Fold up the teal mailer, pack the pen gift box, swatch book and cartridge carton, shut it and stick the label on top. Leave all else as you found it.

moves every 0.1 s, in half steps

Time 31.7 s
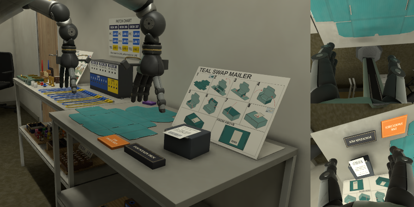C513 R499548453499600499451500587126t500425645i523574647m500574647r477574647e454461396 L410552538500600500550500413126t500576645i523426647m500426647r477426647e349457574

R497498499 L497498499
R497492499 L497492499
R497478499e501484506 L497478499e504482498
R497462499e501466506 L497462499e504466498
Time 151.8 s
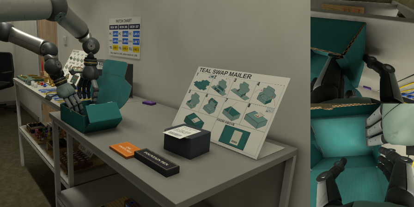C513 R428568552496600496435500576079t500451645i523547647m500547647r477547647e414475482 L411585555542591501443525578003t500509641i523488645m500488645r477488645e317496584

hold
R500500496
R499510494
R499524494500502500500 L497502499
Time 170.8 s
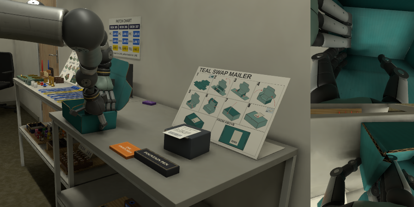C513 R448587509510590542432475569003t500491642i523514645m500512645r477511644e459496411 L447573528496600496440501580079t500550645i523451647m500453646r477453646e378478534

L493516504m500499500
Li500501500
Li500502500
Li500503500
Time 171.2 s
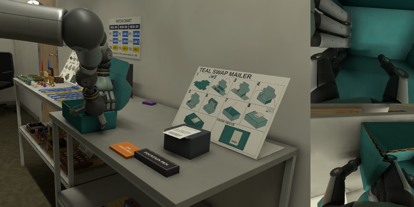C513 R448587509510590542432476570003t500491642i523514645m500512645r477511644e459496411 L446574528498600495440502580080t500549645i523450646m500452646r477452646e377478535

L494510501r500500501
L494494501i500504500
L496476502
L501464497
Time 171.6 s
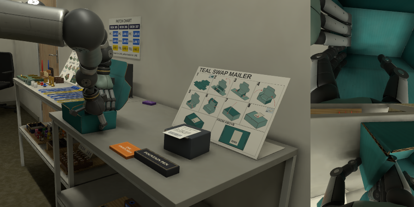C513 R448588509510590542432476569003t500491642i523513645m500512645r477511644e459496411 L447571528496600496440501580080t500549645i523452646m500452646r477452647e377477534

L503462492503502501500i500504501
L505472484i500500501
L509484482500504500500r500501499
L505494488i500498500
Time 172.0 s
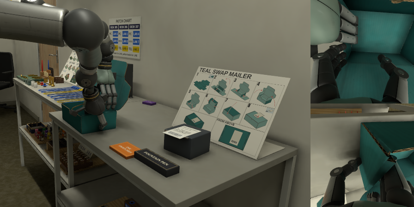C513 R448588509510590542432476569003t500491642i523513645m500512645r477511644e459496411 L449566525496600497442500581080t500550645i523453647m500452646r477452647e379474530

L500498496
hold
Ri500492498m500484492r500481489
L496502502
L497512504500498500500
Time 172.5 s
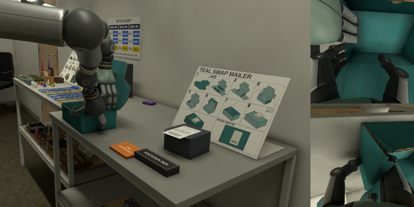C513 R448588509510590542432476569003t500491642i523513645m500512645r477511644e459496411 L449566525496600497442500581080t500550645i523452647m500452646r477453646e379474529

L496522506
L496526506
L494526505r500501501
L490528507i500501500
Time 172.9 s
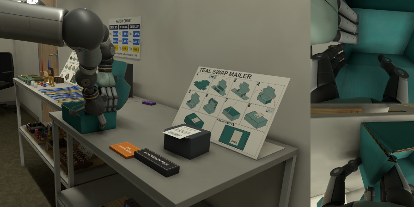C513 R448588509511590542432476569003t500491642i523513645m500512645r477511644e459496411 L449569525497600496441502581081t500550645i523451646m500451646r477451645e379476530

L489532510m500502501
L488532508
Li500503500
L490530507i500503501r500503502
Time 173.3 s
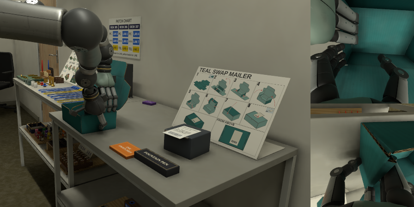C513 R448588509511590542432476569003t500491642i523513645m500512645r477511644e459496411 L449570526500600494442505581081t500549645i523450646m500450646r477451645e378477533

Li500504501m500504502r500503503
hold
L487534509m500505501r500503503
Rt500513494i500494499m500488494r500485492 L486538512507496510500i500505501m500505501r500503503
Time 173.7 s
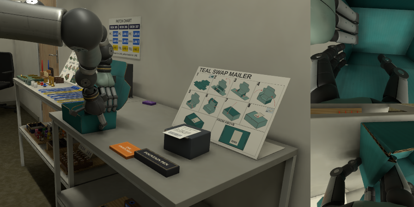C513 R448588509511590542432476569003t500491642i523513645m500512645r477511644e459496411 L449570526500600493442505581081t500549645i523451646m500450646r477451646e377477534

R496506491500504500500t500504498i500498499m500496498r500495497 L484542513r500504503
R496502487500508500500t500499500i500501500m500501500r500501500 L485546514m500506501
R493498490500506496500 L485546514i500506501
R491494496502504490500t500499500 Li500507501m500507501r500505503
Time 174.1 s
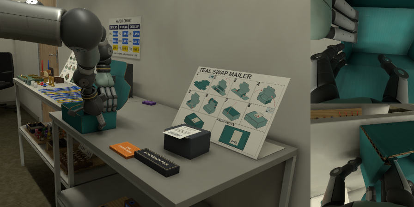C513 R447587508513590542434476571007t500490642i523515646m500515646r477515645e459496411 L449570526502600492442508581082t500549645i523449646m500450646r477450646e376477536

R494488501503504487500t500499500i500500499m500500499r500499499 Li500508501r500506503
R495486503504502487500 Li500509501m500508501r500507503
R496486502504502489500i500501500r500499499 Li500509501
R496488502501502493500t500495502i500501501m500500501r500503501 Li500510501m500509501r500507503
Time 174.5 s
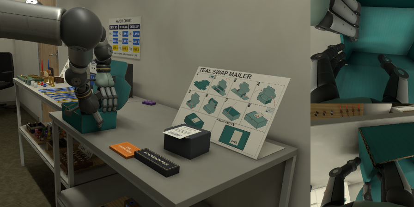C513 R446584507522587544434480572009t500488643i523515645m500515645r477515645e459496411 L449570526502600492442508581081t500549645i523450647m500450646r477450646e376477537

R496490506i500498501m500498501r500504502
R497494508 Li500510501m500509501r500508503
R499500503i500496500m500496500
R504502498i500496500m500496500 Li500510500m500509501
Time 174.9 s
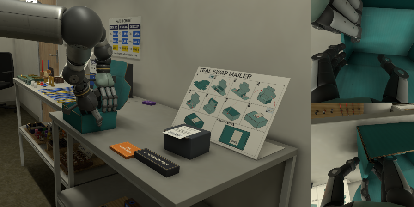C513 R445583508523587544434481572011t500484644i523513646m500513646r477518647e459495413 L449570526503600492442508581080t500549645i523451647m500452647r477451646e376477537

Ri500496500m500496500 L483544511513496516500
Rt500504498i500499499m500498499r500497499 Lr500508503
R503506501t500515493i500493497m500492496r500491497 L482546513
R503512501t500525487i500487494m500486494r500486495
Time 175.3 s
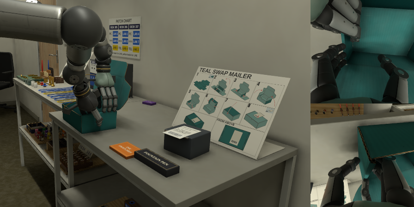C513 R445583508523587544434481572007t500487643i523512646m500512646r477516646e459495412 L449570526503600492442508581080t500550645i523452647m500452647r477452647e376477537

R503514501t500525486i500485494m500485493r500486495 Li500510500
R503516501i500484493m500484493
R503518501t500522488m500483493 Lr500508502
R503522501r500489496
